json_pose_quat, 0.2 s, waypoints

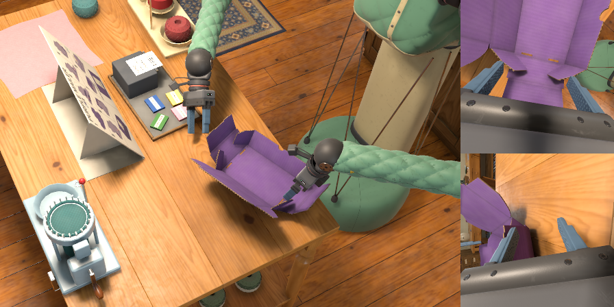R 796 -110 78, 47 66 -59, 18 -73 -66, 66. L 681 235 103, 8 -28 -96, -97 -24 -1, 109. Base. Camera 1531 851 1641, -40 -43 -81, -79 61 6
{"right": {"position": [0.796, -0.110, 0.078], "rotation": [0.370, -0.891, 0.008, -0.262], "gripper": 0.066}, "left": {"position": [0.681, 0.235, 0.103], "rotation": [0.087, 0.779, -0.609, 0.121], "gripper": 0.109}, "base": [0.000, 0.000, 0.000]}

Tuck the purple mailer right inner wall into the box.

{"right": {"position": [0.795, -0.107, 0.078]}, "left": {"position": [0.680, 0.234, 0.098]}}
